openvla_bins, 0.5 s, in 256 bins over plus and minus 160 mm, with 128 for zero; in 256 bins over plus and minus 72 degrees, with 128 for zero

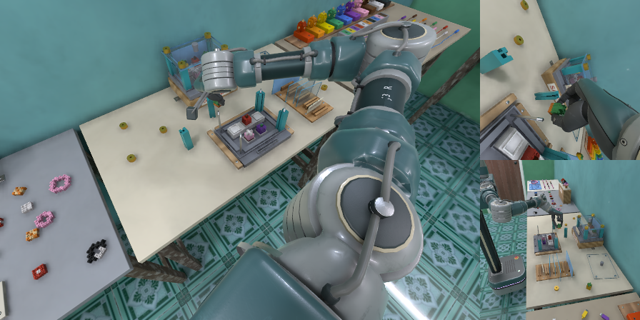R -73 -191 640, 30 18 94, -76 -56 35, 10, tips 15 28 124, 16 61 126, 6 45 63, -10 43 56, -22 42 51. Base. Head -48 57. Camera 544, 0 -54 -84

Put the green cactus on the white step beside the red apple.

212 125 124 128 136 140 0 128 129 128 128 128 128 128 128 128 128 128 128 128 128 128 128 128 128 128 128
